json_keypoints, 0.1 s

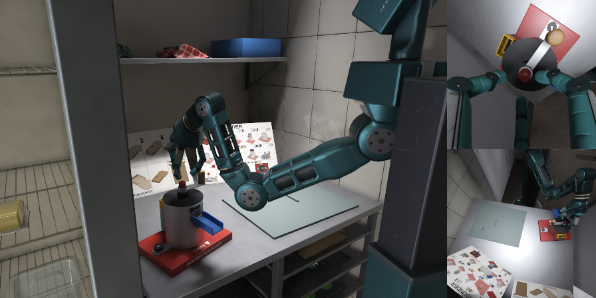R 372 431 267, 15 15 -98, -84 -50 -21, 47, tips 0 -33 152, 28 16 152, -27 15 152. Base. Camera -501 546 601, 92 -26 -29, -27 -96 -1
{"arm": {"points": [353.9, 414.0, 384.8, 400.4, 448.3, 274.4, 343.8, 414.6, 260.6], "thumb": [0.0, -33.4, 151.9], "index": [27.5, 15.9, 152.3], "middle": [-26.5, 15.3, 152.2]}, "base": [0.0, 0.0, 0.000]}

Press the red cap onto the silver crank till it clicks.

{"arm": {"points": [350.1, 401.6, 412.5, 407.2, 452.0, 310.9, 338.6, 412.1, 286.5], "thumb": [0.0, -40.4, 152.0], "index": [34.5, 20.4, 152.9], "middle": [-34.2, 20.2, 152.8]}, "base": [-0.1, 0.0, 0.000]}
